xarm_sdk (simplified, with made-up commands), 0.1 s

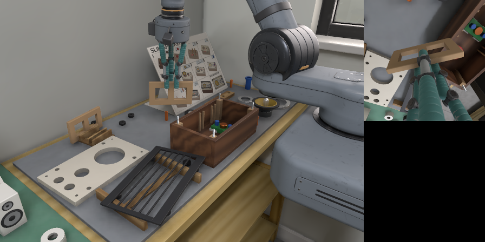R 582 -80 203, 4 0 -100, -26 -97 -1, 19. Base. Camera 20 584 524, 55 -70 -47, -79 -62 0
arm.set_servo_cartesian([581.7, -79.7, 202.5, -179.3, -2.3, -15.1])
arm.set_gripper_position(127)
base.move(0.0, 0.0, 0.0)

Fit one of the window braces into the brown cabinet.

arm.set_servo_cartesian([546.8, -117.1, 210.5, -179.1, -1.2, -26.6])
arm.set_gripper_position(86)
